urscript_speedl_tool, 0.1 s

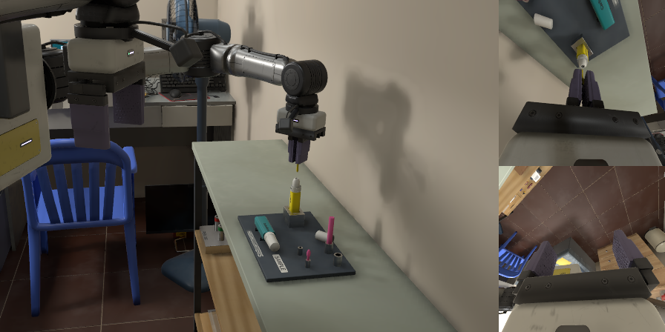R -157 181 621, 0 100 0, -18 0 -98, 94. L 122 383 1122, 0 100 0, -83 0 56, 6. Base. Camera 1377, 1 34 94, 100 -4 0

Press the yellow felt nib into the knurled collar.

speedl(in_tool([0.000, 0.000, 0.000, 0.00, 0.00, 0.00]), a=5) # right
rq_move(0) # right
speedl(in_tool([-0.010, 0.001, 0.043, -0.03, 0.01, -0.09]), a=5) # left
rq_move(255) # left
set_base([0.000, 0.000, 0.00])
